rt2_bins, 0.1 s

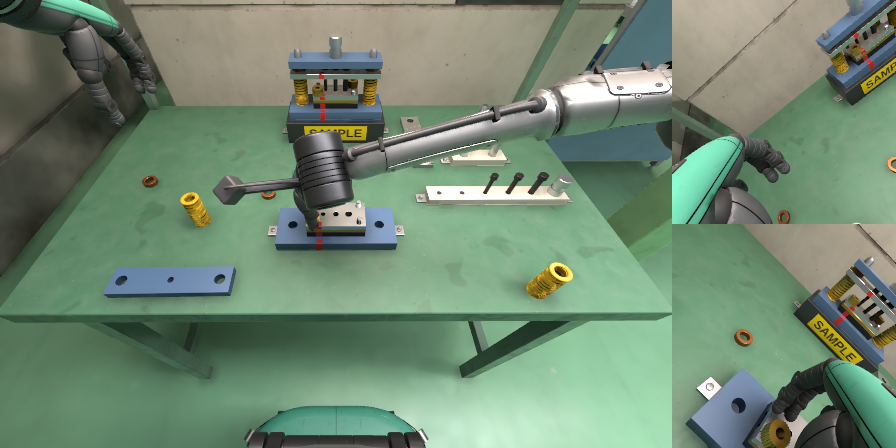R 460 45 79, 4 -1 -100, 98 18 3, 31, tips 15 24 124, 23 69 125, 6 70 125, -10 41 63, -21 39 57. L 517 287 260, -1 0 -100, -100 0 1, 71, tips 15 -4 124, 24 -89 125, 6 -89 125, -10 -40 66, -21 -39 59. Base. Head 0 44. Camera 139 0 460, 62 0 -79, 0 -100 0

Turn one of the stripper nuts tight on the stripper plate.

0 128 128 129 127 128 167 174 128 128 128 128 128 128 128 128 128 128 128 128 128 128 129 128 128 128 128 128 128 68 128 128 128 128 128 128 128 128 128 128 128 128 128 128 128 128 128 128 128 128
